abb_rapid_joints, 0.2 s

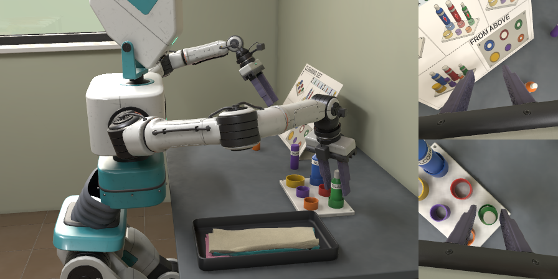R joints 106 40 -105 80 -78 69 4, 605 -209 67, 25 18 -95, 57 -82 0, 48. L joints 111 73 -96 87 -75 71 -16, 568 404 164, 50 -29 -82, -50 -87 0, 56. Torso joints 215. Base. Camera 105 -1472 654, 11 94 -32, 99 -12 -2
T_ROB_R: MoveAbsJ [106.0,39.9,-105.5,80.0,-78.1,69.2,3.7], vmax, fine, tool0;
T_ROB_R: g_MoveTo 47.6;
T_ROB_L: MoveAbsJ [111.4,72.6,-96.1,86.6,-75.1,71.0,-16.0], vmax, fine, tool0;
T_ROB_L: g_MoveTo 56.5;
Set_torso [214.8];
Set_base [0.0,0.0,0.0];

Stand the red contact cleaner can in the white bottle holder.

T_ROB_R: MoveAbsJ [107.8,39.6,-104.3,79.1,-77.0,71.8,3.3], vmax, fine, tool0;
Set_base [-0.2,-0.1,0.0];
